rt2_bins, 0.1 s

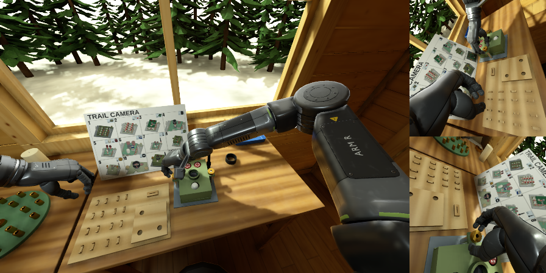R 439 22 86, -1 -1 -100, 55 84 -1, 34, tips 15 22 124, 24 71 126, 6 72 125, -10 40 66, -21 39 59. L 379 290 173, 0 0 -100, -51 86 0, 13, tips 15 -33 125, 24 -61 126, 7 -61 126, -10 -41 66, -22 -39 59. Base. Camera 95 -17 568, 74 -17 -65, -22 -98 1

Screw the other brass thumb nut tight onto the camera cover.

0 128 128 128 127 127 148 164 128 128 128 128 128 128 128 128 128 128 128 128 128 128 128 128 128 128 128 128 128 223 128 128 128 128 128 128 128 128 128 128 128 128 128 128 128 128 128 128
